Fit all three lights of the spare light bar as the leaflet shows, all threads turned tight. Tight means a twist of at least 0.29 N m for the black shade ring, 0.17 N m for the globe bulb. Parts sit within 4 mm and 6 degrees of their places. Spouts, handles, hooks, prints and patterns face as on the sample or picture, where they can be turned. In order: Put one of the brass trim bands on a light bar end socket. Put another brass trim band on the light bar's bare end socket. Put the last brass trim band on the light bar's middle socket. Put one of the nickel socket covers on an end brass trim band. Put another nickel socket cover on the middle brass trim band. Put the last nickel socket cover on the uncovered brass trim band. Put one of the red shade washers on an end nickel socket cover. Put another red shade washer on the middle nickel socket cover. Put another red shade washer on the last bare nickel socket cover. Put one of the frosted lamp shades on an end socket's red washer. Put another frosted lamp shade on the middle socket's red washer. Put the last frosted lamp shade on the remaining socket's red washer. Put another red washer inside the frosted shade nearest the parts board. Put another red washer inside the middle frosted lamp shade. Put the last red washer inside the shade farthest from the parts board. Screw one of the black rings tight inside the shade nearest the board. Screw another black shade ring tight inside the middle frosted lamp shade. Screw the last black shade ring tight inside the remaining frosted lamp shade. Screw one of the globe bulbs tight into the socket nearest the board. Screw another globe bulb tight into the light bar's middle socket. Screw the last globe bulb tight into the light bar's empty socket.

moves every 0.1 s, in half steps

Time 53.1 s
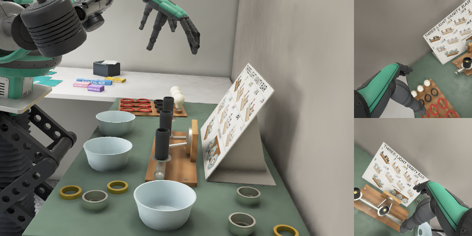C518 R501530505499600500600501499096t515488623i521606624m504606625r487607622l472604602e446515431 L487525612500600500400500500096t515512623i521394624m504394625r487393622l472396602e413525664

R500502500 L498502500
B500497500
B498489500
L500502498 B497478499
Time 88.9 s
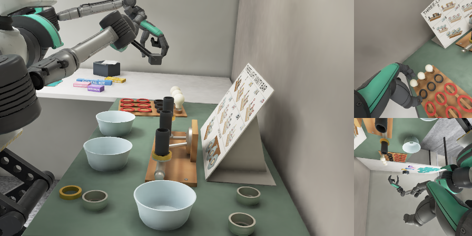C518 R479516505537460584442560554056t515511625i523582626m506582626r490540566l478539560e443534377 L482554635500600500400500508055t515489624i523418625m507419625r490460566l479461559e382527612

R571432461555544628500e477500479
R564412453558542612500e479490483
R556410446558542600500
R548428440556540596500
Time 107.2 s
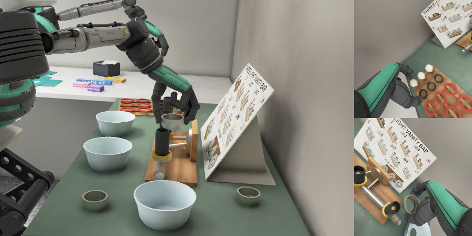C518 R503566467500600500599500515049t515514625i524577625m507578625r490542556l478542551e445518384 L482554635500600500400500508055t515489624i523418625m507419625r490460566l479461559e382527612

R469494535500516500500
R487512517
R496518504
R498512500
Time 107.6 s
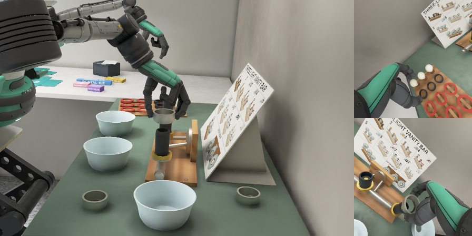C518 R499566472500600500600500508049t515514625i524577625m507578625r490542556l478542551e447515388 L482554635500600500400500508055t515489624i523418625m507419625r490460566l479461559e382527612

hold
R500502500
hold
hold
R500512502
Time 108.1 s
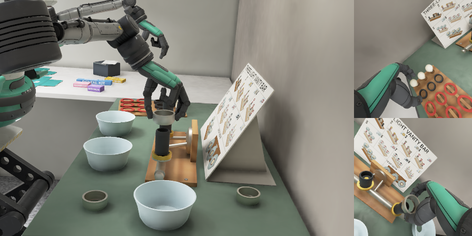C518 R499567472500600500600500508049t515514625i524577625m507578625r490542556l478542551e447515388 L482554635500600500400500508055t515489624i523418625m507419625r490460566l479461559e382527612

R498524502
R498528502
R498526500
R500524500
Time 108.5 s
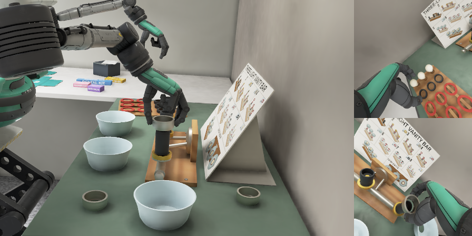C518 R499571472500600500600500508049t515514625i524577625m507578625r490542556l478542551e448517389 L482554635500600500400500508055t515489624i523418625m507419625r490460566l479461559e382527612

R500526500
R500534500
R498542500e504508502
R498546500
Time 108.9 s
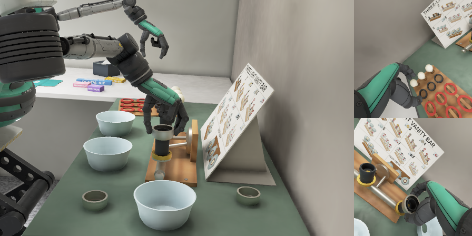C518 R499578472500600500600500508049t515514625i524577625m507578625r490542556l478542551e449520389 L482554635500600500400500508055t515489624i523418625m507419625r490460566l479461559e382527612

R500546500
R500542500
R500534500t503522496m499490497r500501500
R500522500
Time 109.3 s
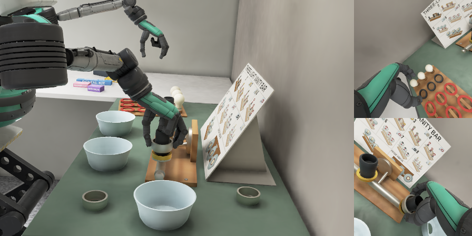C518 R499586473500600500600500508049t515514625i524577625m506578625r490542556l478542551e451523389 L482554635500600500400500508055t515489624i523418625m507419625r490460566l479461559e382527612

hold
hold
hold
Rt501511499i499495500m500495499
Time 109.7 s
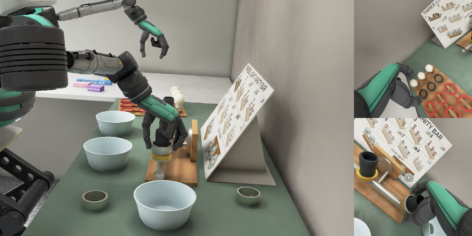C518 R499587473500600500600500508049t516514625i524577625m506578625r490543556l478542551e451524389 L482554635500600500400500508055t515489624i523418625m507419625r490460566l479461559e382527612

R500500500t499500500i500499500m500499500
Rt500499500i500501500m500501500
Rt500499500i500501500m500502500
Rt500499500i500502500m500502500
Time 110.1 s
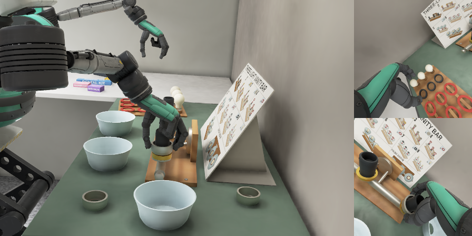C518 R499587473500600500600500508053t516511625i524579626m506580625r490543556l478542551e451523389 L482554635500600500400500508055t515489624i523418625m507419625r490460566l479461559e382527612

Rt500498500i500503500m500503500
Rt500496500i500506500m500505500r500498503l500499503
Rt500497500i500505500r500497504
R498498498t499499500r500498506l501498506
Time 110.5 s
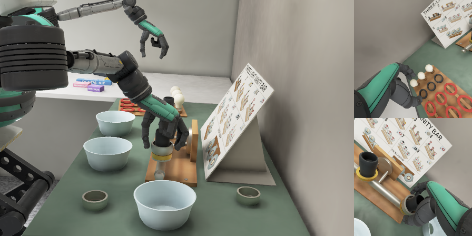C518 R499587473500600500600500508062t516508625i524585626m506585625r490540559l478541554e451523389 L482554635500600500400500508055t515489624i523418625m507419625r490460566l479461559e382527612

R498480498500496500500t499494500i500506500m500507500r500500504l500499503
R500454500500488500500t499493500i500508500m500508500r500500503l500500503e486476491
R500426500500470500500r500500502l500500502e473472475
R494412494500452500500r500500502e461478464 Le502494500
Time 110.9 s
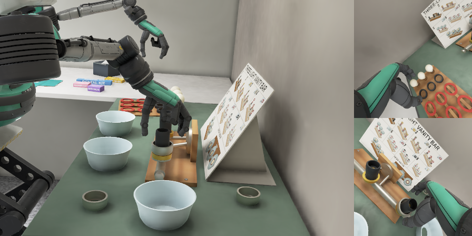C518 R499575472500600500597500523076t515502625i524593626m506592625r490540564l478540558e448520387 L482554635500600500400500508055t515489624i523418625m507419625r490460566l479461559e382526612

R475422473500440500500r500500502e444496438
R452450450500436500500r500500502l501500501e429516423 Le506508502
R437488432500434500500e413534415
R427524425498434502500
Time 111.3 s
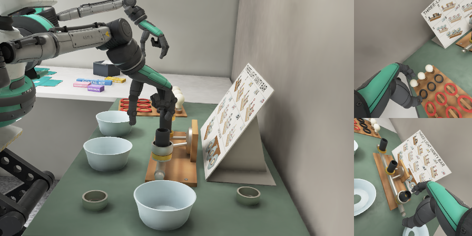C518 R489567462501600500577499563077t515501625i524593626m506593625r490540566l479540559e434522372 L482554635500600500400500508055t515489624i523418625m507419625r490460566l479461559e382527612

R423544421498434502500l500499501
R423546423500434502500
R425548423500434502500
R425550425498434502500
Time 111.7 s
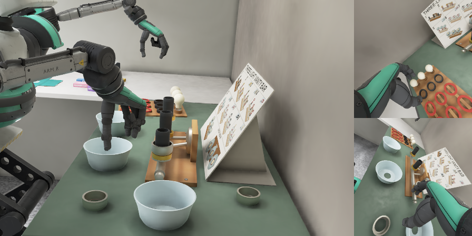C518 R473575446501600501540499591077t515501625i524593626m506593625r490540566l478539560e414534360 L482554635500600500400500508055t515489624i523418625m507419625r490460566l479461559e382527612

R433566433498434502500
R446580446498436502500
R467588465498442504500
R483582485498452502500
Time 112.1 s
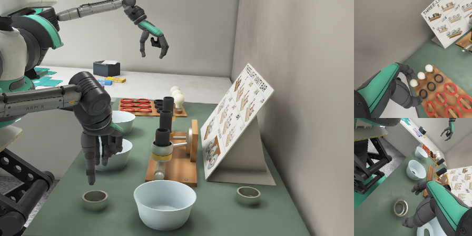C518 R464591437500600501499499600077t515501625i524593626m506593625r490540566l478539560e404540358 L482554635500600500400500508055t515489624i523418625m507419625r490460566l479461559e382527612

R494562496498468502500
R498540500498484500500
R500522500500494500500
R500512500
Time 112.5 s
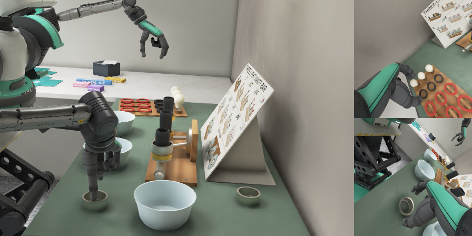C518 R463598437500600500487500599077t515501625i524593626m506593625r490540566l478539560e408541358 L482554635500600500400500508055t515489624i523418625m507419625r490460566l479461559e382527612

hold
R500504500
hold
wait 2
R500518498t500504500i500496500m500495500
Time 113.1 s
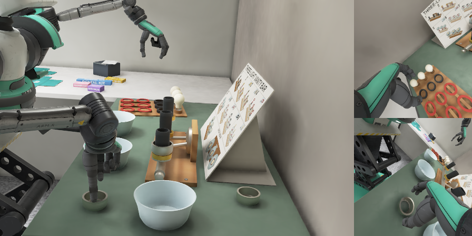C518 R463598437500600500488500599077t515501625i524593626m506593625r490540566l478539560e408541358 L482554635500600500400500508055t515489624i523418625m507419625r490460566l479461559e382527612

R500534498e506494502
R500540498i500496500m500495500e504500502
R500532500t500503500i500496500m500495500e504502502
R498522500t500503500i500495500m500495500
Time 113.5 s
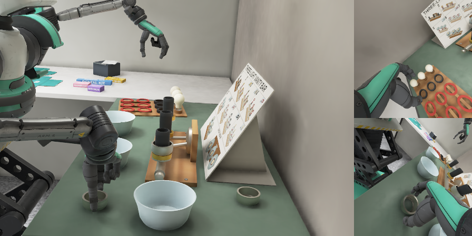C518 R464604436500600500488500599068t515505625i524588625m506587625r490540566l478539560e409541359 L482554635500600500400500508055t515489624i523418625m507419625r490460566l479461559e382527612

R500508500t500504500i500495500m500495500
Ri500495500m500495500
Rt500504500i500495500m500495500
Ri500495500m500495500
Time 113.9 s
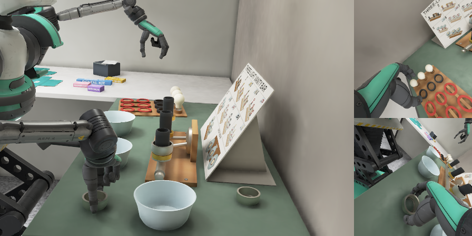C518 R463606436500600500488500599056t515509625i524581626m506580625r490540566l478539560e409541359 L482554635500600500400500508055t515489624i523418625m507419625r490460566l479461559e382527612

Rt500504500i500495500m500495500
Rt500504500i500495500m500495500
Rt500499500i500495500m501500500
Rt500504499i500498499m500498499
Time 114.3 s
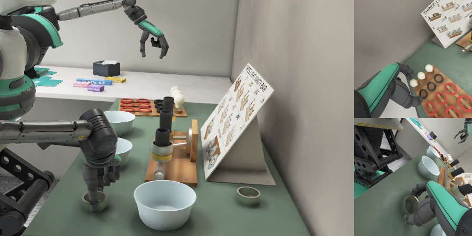C518 R463606436500600500488500599052t515510625i524576626m506576626r490540566l478539560e409541359 L482554635500600500400500508055t515489624i523418625m507419625r490460566l479461559e382527612

Rt501513499i499496499m500495498r500500498l501501498
R500498500t502522498i499493499m500491498r500500497
R502478502t502522498i499491499m500491498r500500497l501500497
R504456510t501522496i499488498m500489497r500500497l501500498
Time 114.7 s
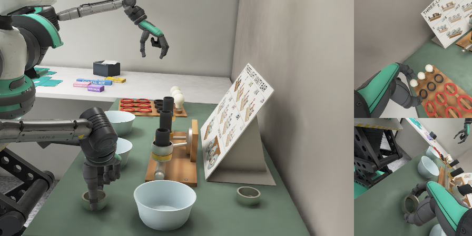C518 R464604437500600500488500599049t515513625i524577625m506576625r490540563l479540557e409541359 L482554635500600500400500508055t515489624i523418625m507419625r490460566l479461559e382527612

R513436531t501521497m500488497r500500497l500500498
R526428557r500500497l500500498
R537438579500502500500r500500497l500500498e581472529
R544452590e594464542
